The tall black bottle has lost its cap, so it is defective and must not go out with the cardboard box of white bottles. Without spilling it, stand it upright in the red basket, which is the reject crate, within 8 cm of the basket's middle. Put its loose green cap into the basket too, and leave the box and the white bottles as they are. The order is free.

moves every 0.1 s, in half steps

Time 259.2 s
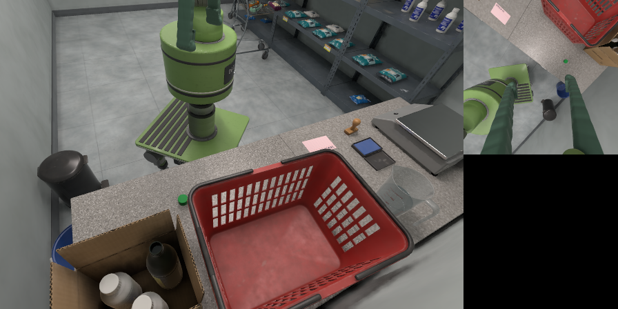C550 R482561396499600502467501406140e481465492

R500500500500500500460
R500512494500500500460
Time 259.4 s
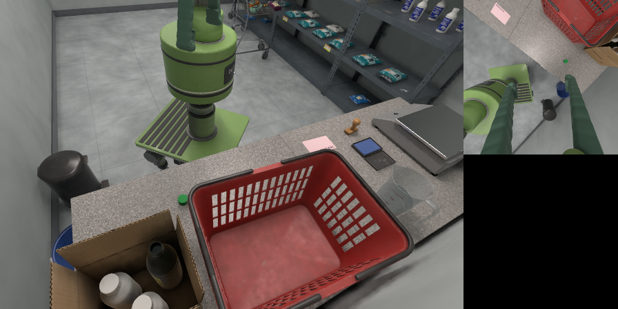C550 R482561396499600502467501406140e481465492

R497530484500498500460
R492552466500494500500
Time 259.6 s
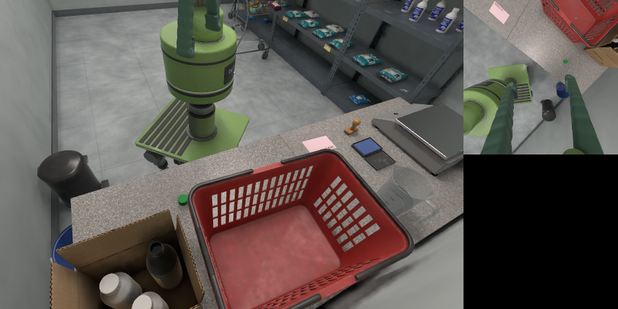C550 R482564395499600502467502406140e482466489

R487574453500490500500
R487588445498488500460
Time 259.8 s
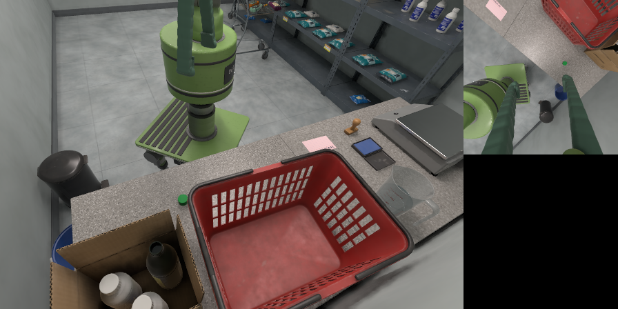C550 R480575388499600503472503404122e481468483

R489594445498486500460
R489592447498482500460
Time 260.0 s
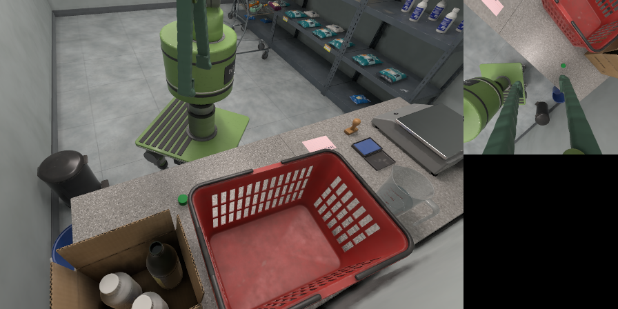C550 R479586381499600503478503403104e481471474

R487592445496480500460
R483592445496480500460
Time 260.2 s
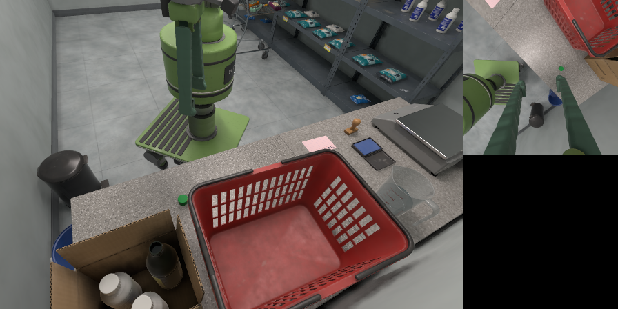C550 R478596375499600503485503401086e481475466

R481590447496480500465
R483592445496480500500
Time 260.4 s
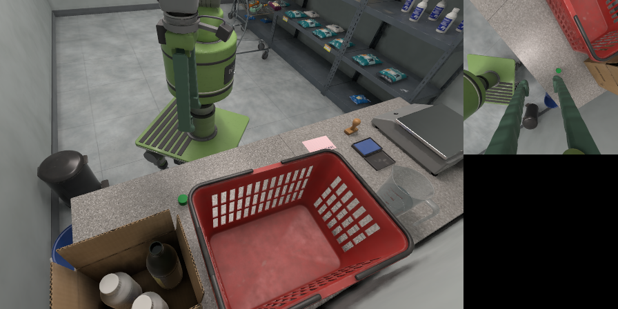C550 R476606369499600503493503400068e480480458

R487596445498480500500
R489594443498482500500
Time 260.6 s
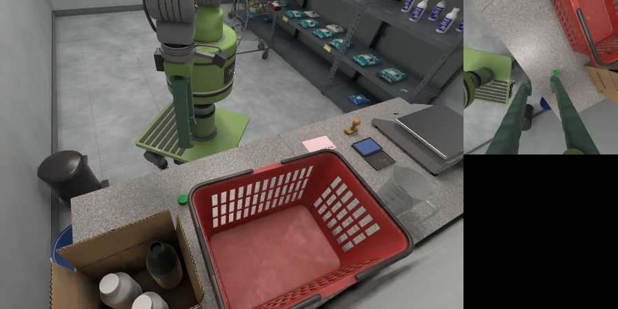C550 R474617362499600503501503400056e480487449

R489594443496482500500
R489590445496484500500
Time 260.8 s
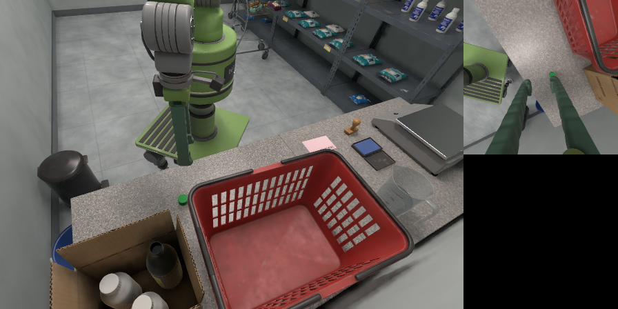C550 R473627355499600503507503400055e479494441

R491588442496486500500
R491592444496490500500
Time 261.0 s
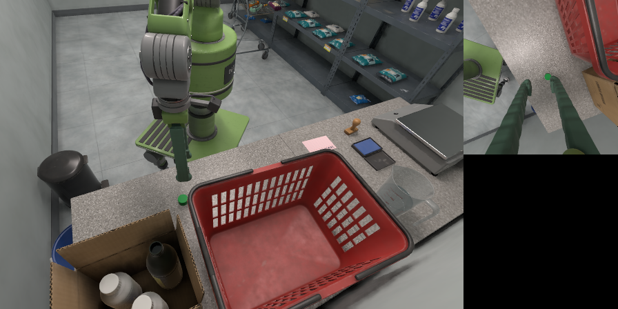C550 R472637349499600503512503401056e478503434

R487596453496494500500
R488582467496496500500
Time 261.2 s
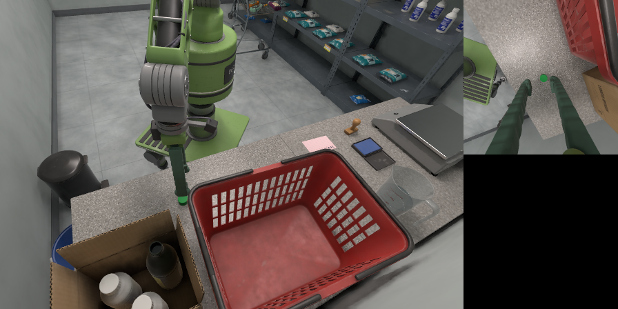C550 R471648344499600503514503401055e478512428

R495560480
R500534492
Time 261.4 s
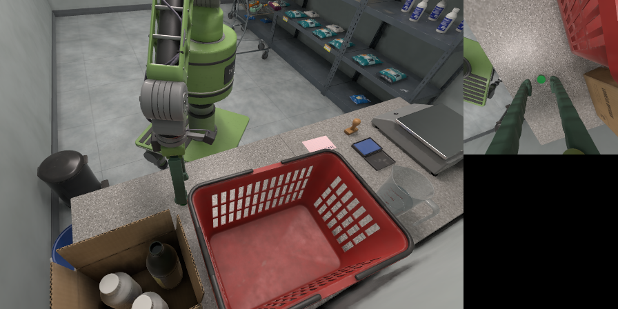C550 R471654343499600503515503401055e477517425

R500512498
hold
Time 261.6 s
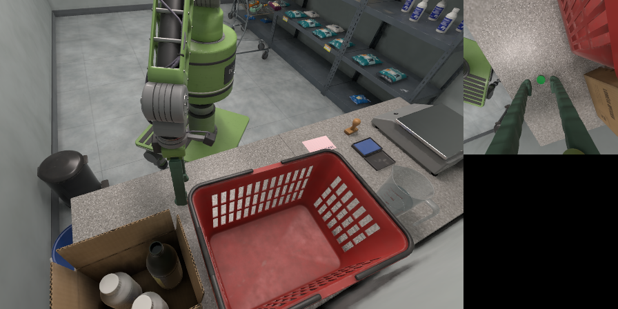C550 R470654343499600502515502401055e477518424

hold
R500502500
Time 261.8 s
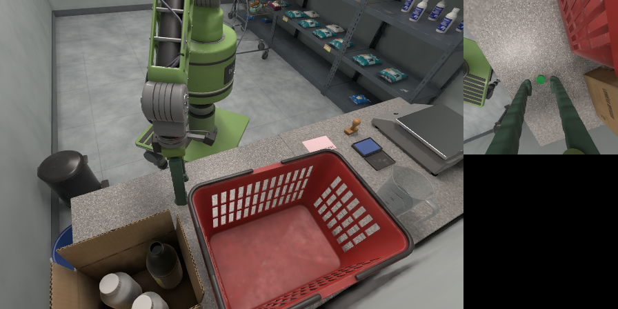C550 R471654342499600502515502401055e477517425

R498516500
R496532502
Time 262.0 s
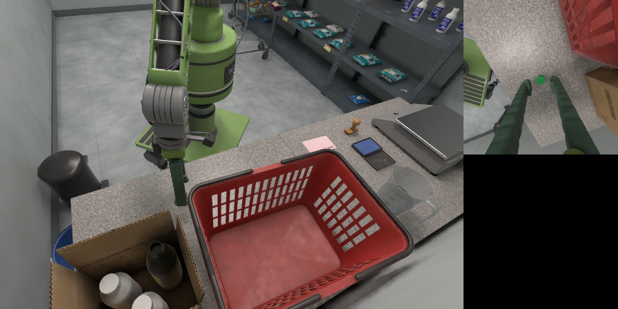C550 R470657343499600501515502401056e477518424

R496548502
R500558502500500500460
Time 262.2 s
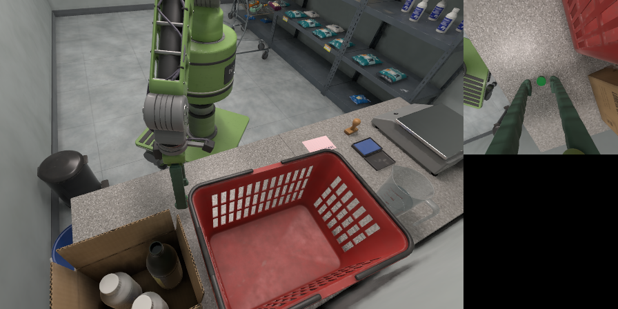C550 R470663343499600502515502401056e477521423

R502550502498500500460
R502534502498500500460
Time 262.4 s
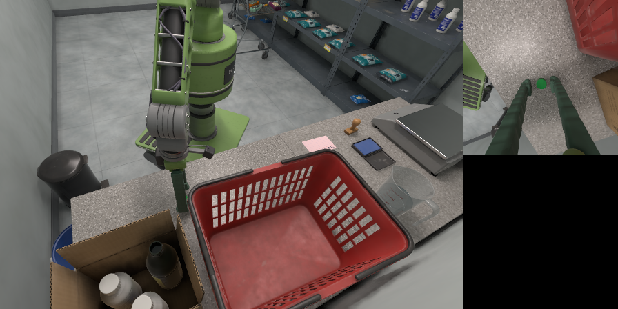C550 R470668343499600501515502401053e477524421

R500516502
R500504500500500500462
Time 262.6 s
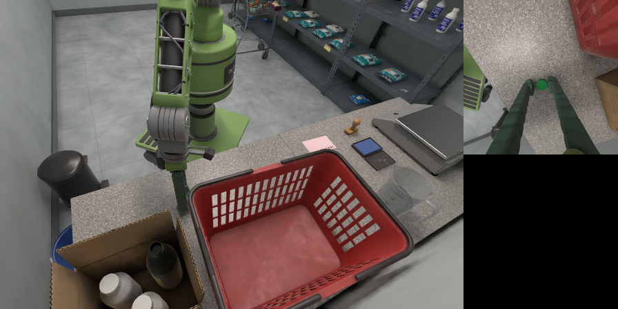C550 R470669343499600501515502401042e477525421

hold
R500500500500500500467
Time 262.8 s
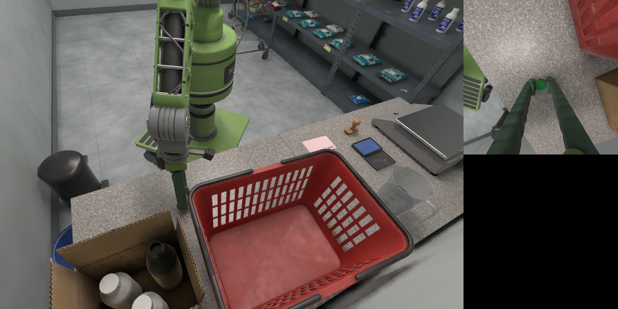C550 R470669343499600501515502401031e477525421

hold
hold
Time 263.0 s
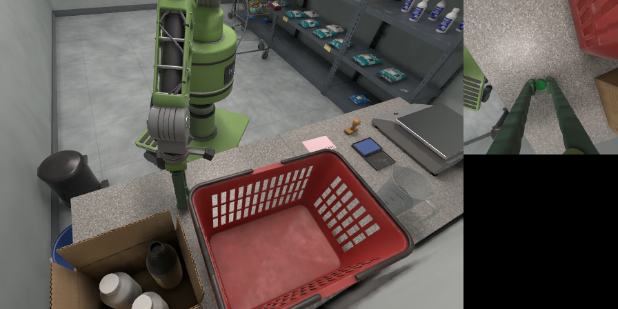C550 R470669343499600502515502401030e477526421

hold
R500480500
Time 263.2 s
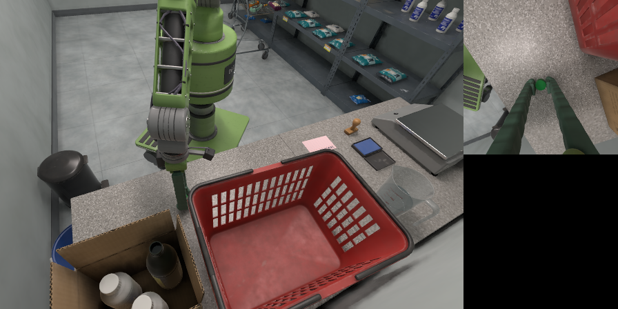C550 R470669343499600502515502401030e477526421

R502458500
R502426498
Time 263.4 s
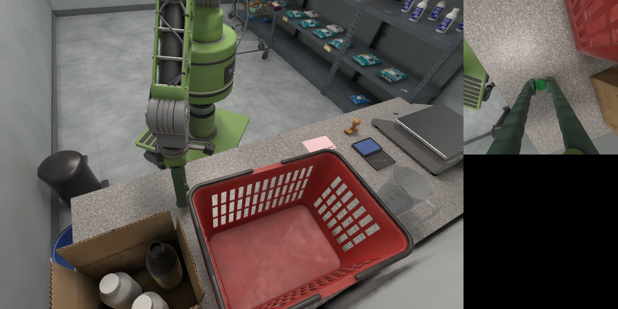C550 R470663343499600501515501401030e477522422

R502404498
R502396496
